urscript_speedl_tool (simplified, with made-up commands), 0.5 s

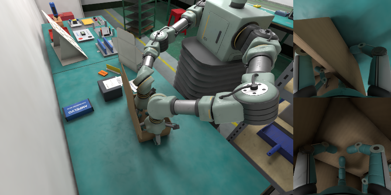R -3 657 497, -1 100 0, 40 0 -92, 26, tips 0 -22 128, 18 10 128, -18 10 129. L 48 642 367, -3 100 8, 30 9 -95, 47, tips 0 29 133, 27 -18 134, -28 -17 134. Base. Camera 655, 2 72 69, 100 -3 0

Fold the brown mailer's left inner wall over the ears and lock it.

right: speedl(in_tool([0.000, 0.000, 0.000, 0.00, 0.00, 0.00]), a=5)
right: rq_move(193)
right: set_thumb([0.000, 0.000, 0.000])
right: set_index([0.000, 0.000, 0.000])
right: set_middle([0.000, 0.000, 0.000])
left: speedl(in_tool([0.000, 0.009, -0.009, 0.17, 0.00, 0.00]), a=5)
left: rq_move(204)
left: set_thumb([0.000, -0.014, 0.000])
left: set_index([-0.002, 0.001, 0.001])
left: set_middle([0.000, 0.000, 0.000])
set_base([0.000, 0.000, 0.000])
